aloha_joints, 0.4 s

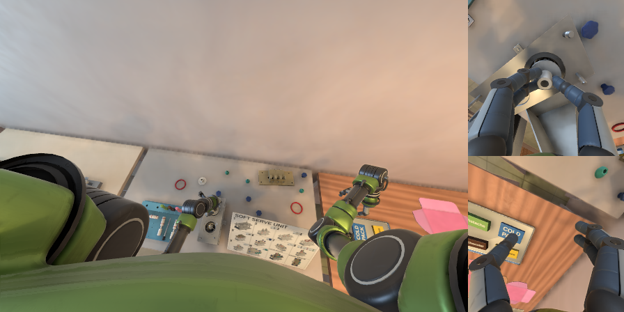R joints 38 15 81 -39 -109 -77, 395 -553 197, 0 0 -100, 87 50 0, 90, tips 0 -55 146, 12 53 147, -12 53 147. L joints -8 -37 115 28 -46 135, 266 155 120, 0 0 -100, 77 -63 0, 15, tips 0 17 145, 12 -14 146, -12 -16 146. Torso joints 838. Base. Camera 98 10 1022, 50 8 -86, 16 -99 0
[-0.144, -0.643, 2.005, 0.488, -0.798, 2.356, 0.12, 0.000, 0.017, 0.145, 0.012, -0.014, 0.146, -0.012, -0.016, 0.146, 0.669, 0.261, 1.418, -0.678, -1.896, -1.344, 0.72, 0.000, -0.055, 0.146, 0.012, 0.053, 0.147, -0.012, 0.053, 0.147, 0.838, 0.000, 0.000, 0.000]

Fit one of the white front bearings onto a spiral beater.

[-0.141, -0.623, 1.929, 0.517, -0.750, 2.314, 0.00, 0.000, 0.007, 0.141, 0.012, -0.007, 0.144, -0.012, -0.008, 0.143, 0.669, 0.261, 1.418, -0.678, -1.896, -1.344, 0.72, 0.000, -0.055, 0.146, 0.012, 0.053, 0.147, -0.012, 0.053, 0.147, 0.838, 0.000, 0.000, 0.000]
